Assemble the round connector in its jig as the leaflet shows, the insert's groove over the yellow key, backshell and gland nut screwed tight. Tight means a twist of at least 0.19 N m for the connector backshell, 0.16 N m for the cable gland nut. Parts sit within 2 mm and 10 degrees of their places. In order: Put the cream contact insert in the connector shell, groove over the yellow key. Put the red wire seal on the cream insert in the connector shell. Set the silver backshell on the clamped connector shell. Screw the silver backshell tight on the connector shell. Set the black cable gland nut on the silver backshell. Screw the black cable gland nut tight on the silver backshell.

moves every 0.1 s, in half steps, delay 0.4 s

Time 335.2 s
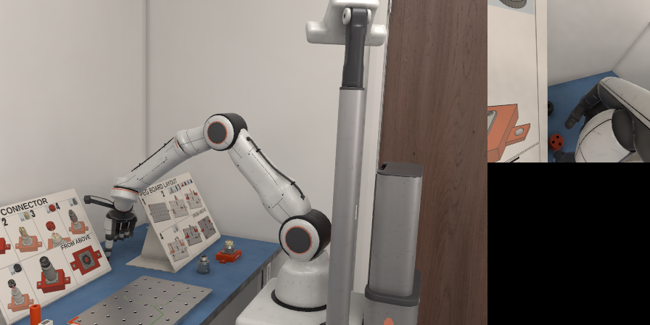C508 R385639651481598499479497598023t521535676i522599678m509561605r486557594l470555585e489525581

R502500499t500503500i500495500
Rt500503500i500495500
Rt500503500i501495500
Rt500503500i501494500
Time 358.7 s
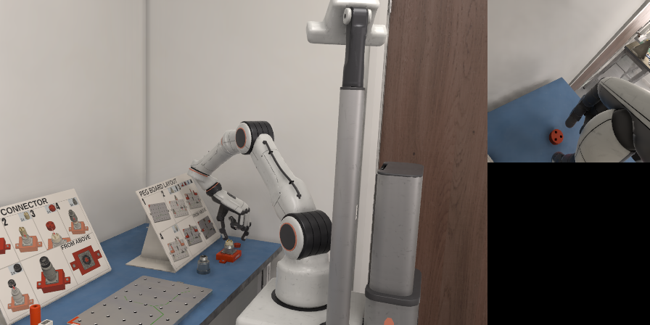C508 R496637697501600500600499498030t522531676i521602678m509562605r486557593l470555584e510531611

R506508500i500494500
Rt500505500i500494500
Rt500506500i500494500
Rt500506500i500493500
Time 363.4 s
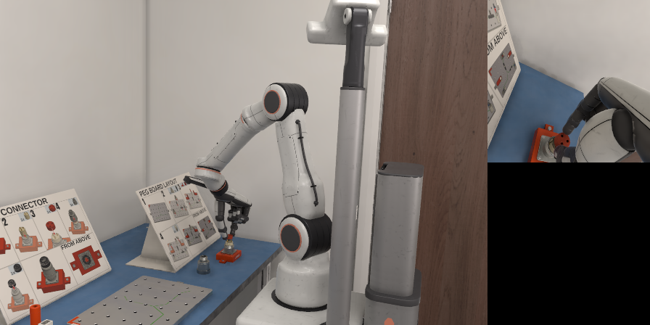C508 R491624667502600503562496579011t521543676i522586678m510564589r486561579l469559572e528503571

R502504501500502500500
R500502500
R501502498
R502502499
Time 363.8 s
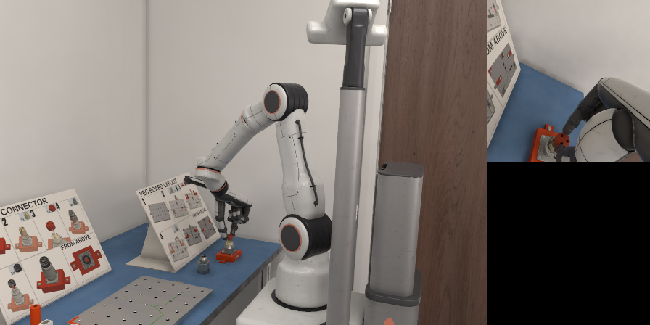C508 R492625667502600503562496579011t522543677i522586679m510564589r486561580l469559572e528503572

R501504498
hold
R500502500
R502502501
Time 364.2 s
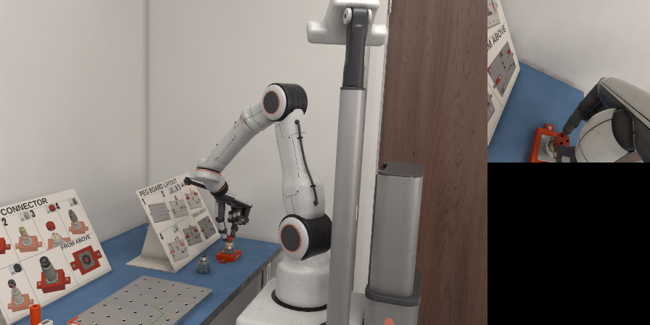C508 R492626667502600503563496578011t522543677i522586679m510564589r486561580l469559572e528503572

R502504499
R501504498
R501504498
hold
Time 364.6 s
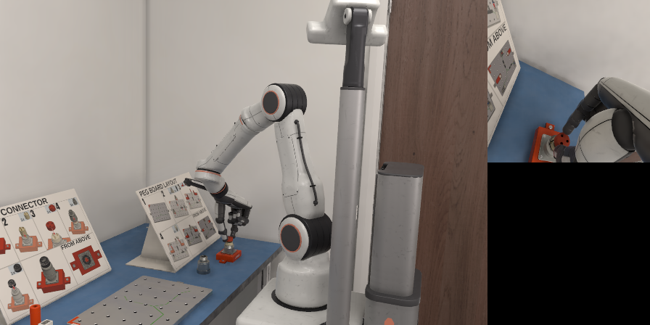C508 R492627667502600503563496578011t522543677i522586679m510564589r486561579l469559572e528503573

R501502498
R501504498
R500506500
R501498498
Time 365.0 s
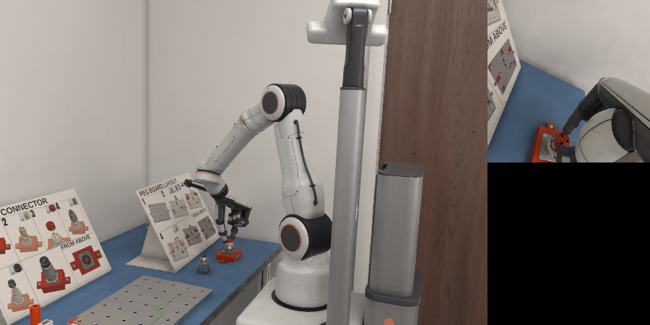C508 R492628667502600503562496578011t522543677i522586679m510564589r486561579l469559572e527503573

R501498498
hold
hold
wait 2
R502500501t500508498i501491497
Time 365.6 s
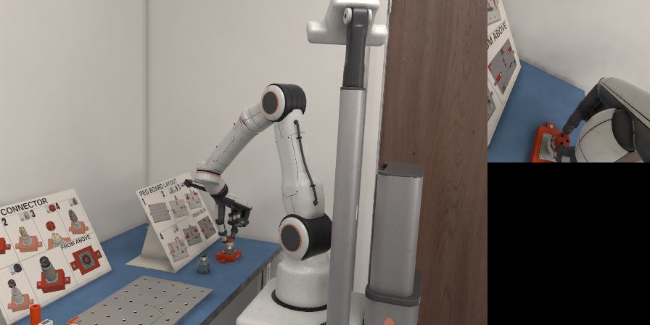C508 R492628667502600503562496578011t522543677i522586678m510564589r486561580l469559572e527503573

R502502501t500501500i500499500
Rt500499500i500501500
R501498498t500499500i500502500
Rt501498500i500502500
R501494498t500498500i499502500
R500474500500496500500t500494500i499508500m500498504r500498503l501498503
R499452496500492500500t500490499i500512499m500500506r500496505l500498504
R487452473499486502500t500486499i500516499m500497508r500497509l501497508
R471468448498478501500m499499509r500499508l500499505
R454490420498470501500t500495500i500506500m499500509r500500506
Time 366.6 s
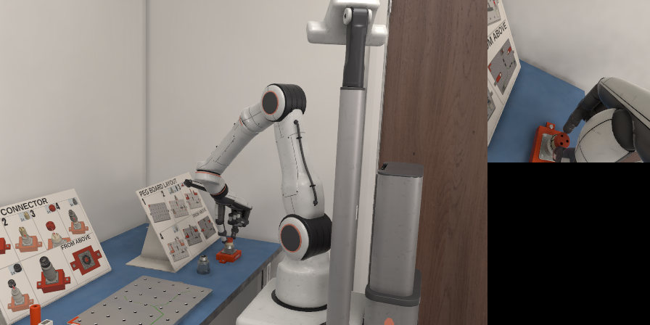C508 R492627667503600503562496578016t522539677i521590679m510563589r486561580l469559572e528503572

R442508403498468501500l501500502
R443516401498470501500m500501503r500500503l501500502
R447516408496470501500l501500502
R455520423495474503500m500500501l500500503
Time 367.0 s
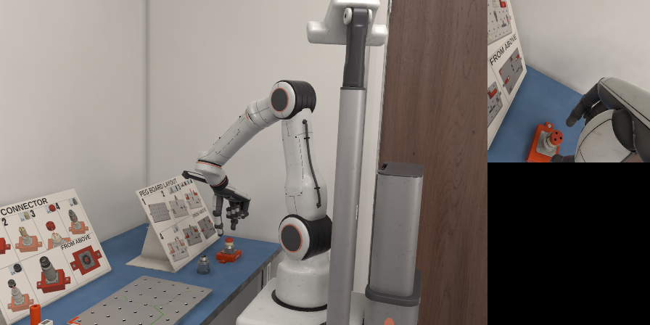C508 R488619661502600502553497584036t522526676i521606678m509561599r486558589l469556579e533501565

R465526440495480503500
R479534465495486503500
R493536488496492501500l501499501
R500524500
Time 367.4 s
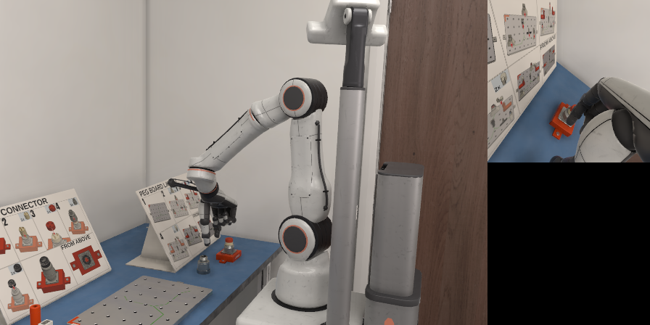C508 R476621640501600502532497595039t522525676i522608678m509562605r486558593l470556582e539499556

hold
R502498501499500502500r500500501
hold
R500502500t500503500i500498500
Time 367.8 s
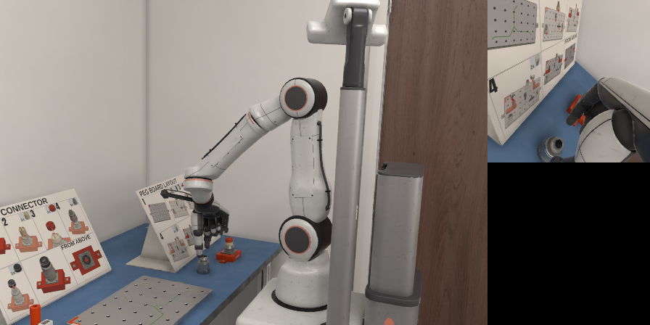C508 R471628632501600501521499598039t522525676i522608678m509562605r486558593l469556584e538500556

R501518498t500506500i500496500
R501534498i500496500
R502540499499500502500t499505500i499496500
R502536499t499504500i499496500
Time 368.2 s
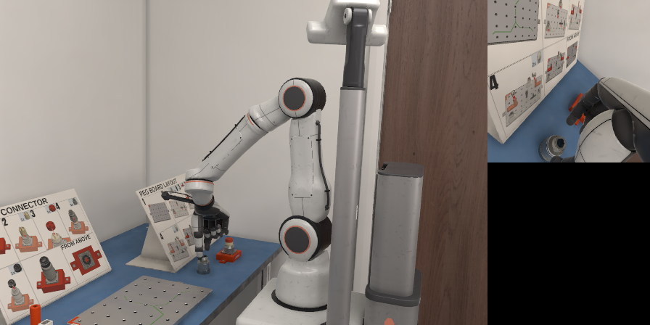C508 R471629632500600500521500598038t522525676i522608678m509562605r486557594l470555585e538500556

R502528499i500496500
R501520498t500503500i500495500
R501510498t500504500i500495500
Ri500495500
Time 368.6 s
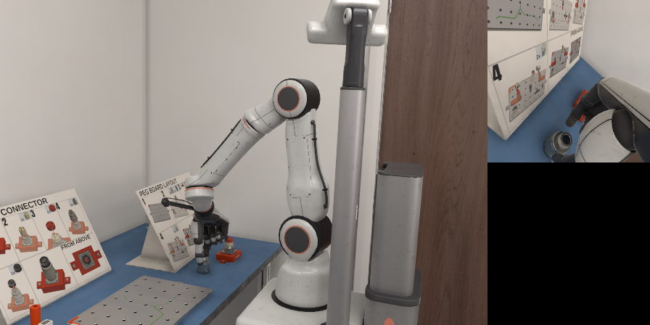C508 R471635631500600500521500598031t522531676i521604678m509562605r486557594l470555585e534500559

R502500501t500504500i500495500
Rt500504500i500495500
Rt500499500i500498500
Rt501508498i501492498m500500499r500500498l500500499
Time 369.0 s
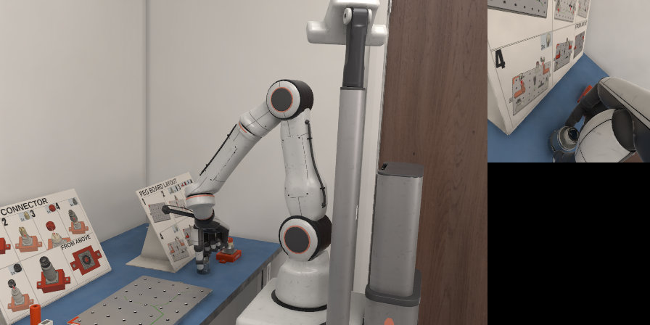C508 R471640631500600500521500598023t521536677i521598678m509562605r486557594l470555585e531501561

Rt501518495i502483495m500500495r500500496l500500496
Rt502525493i503476493r500500496l501501496
R500498500i503477493m500500495r500500496l501501496
Ri503476493m500500496r500500496l501501496
Rm500500496r499500496
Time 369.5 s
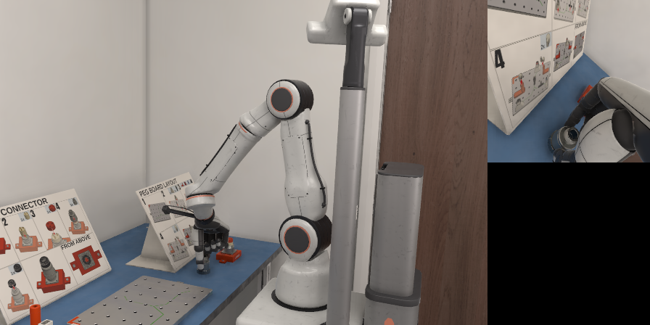C508 R472640631499600500521500598019t522538676i522594678m509562604r486557593l470555584e531501561

Rm500500496r499501496l500501497
R502488501500502500500t502524493m500500496r500501496l500501497
R502468501500506500500m500500496r500501496l500501497
R507450510500516500500m500500496r500501496l500501497
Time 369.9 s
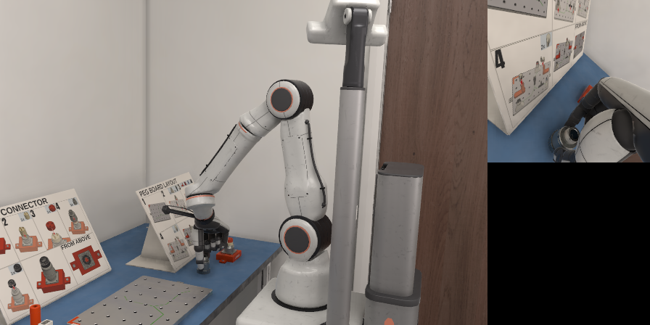C508 R472640631499600500521500598018t521539676i522594678m509562598r486557587l470556578e531501561

R517440528500526500500
R529438550500536500500m500501497r499502498l500501498
R540440570498542499500
R546440580499544498500
